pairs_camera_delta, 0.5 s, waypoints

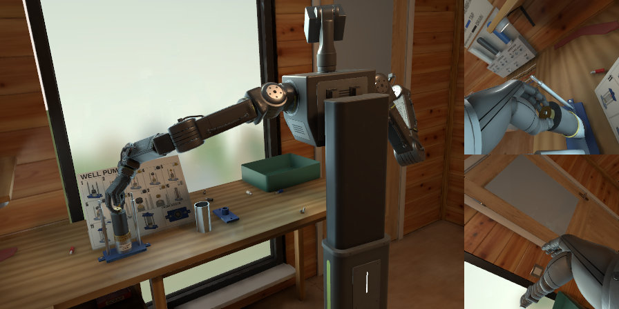R 619 -315 1704, -87 -18 45, 48 -11 87, 81, tips 13 -10 103, 18 89 104, 3 90 105, -11 90 102, -24 88 86. L -407 191 1266, 8 96 26, 58 -26 77, 18, tips 13 -22 104, 22 -53 105, 5 -53 105, -8 -33 54, -18 -33 48. Base. Camera 656, -8 -96 -26

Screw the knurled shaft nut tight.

R: position x=-1 y=+0 z=+0 | L: position x=-1 y=+0 z=-1 rotation rx=+2.0 ry=+25.5 rz=+6.7 grip=-16 thumb thumb_x=+5 thumb_y=-41 thumb_z=-23 index index_x=-5 index_y=+22 index_z=-10 middle middle_x=-1 middle_y=+24 middle_z=-14 ring ring_x=+0 ring_y=+0 ring_z=-4 little little_x=+0 little_y=+0 little_z=-3 | base forward=+0 left=+0 turn_left=+0.0
